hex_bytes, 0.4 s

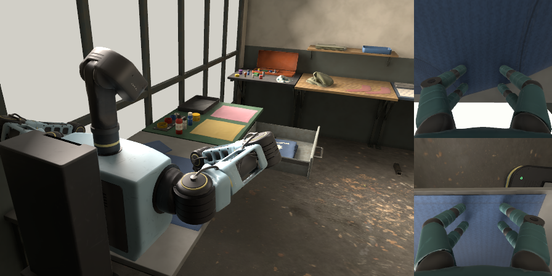R -3 750 1027, 0 100 0, -38 0 -93, 56, tips 19 -36 131, 19 35 131, -19 35 131, -19 -35 131. L -554 752 1252, 0 100 0, -38 -1 -93, 55, tips 19 36 131, 19 -36 131, -19 -36 131, -19 36 131. Base. Camera 1512, 1 40 91, 100 -3 0

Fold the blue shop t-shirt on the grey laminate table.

80880780D8008008007E580080080080080080080080080080080080080380480C8008008007FE800800800800800800800800800800800800800800800
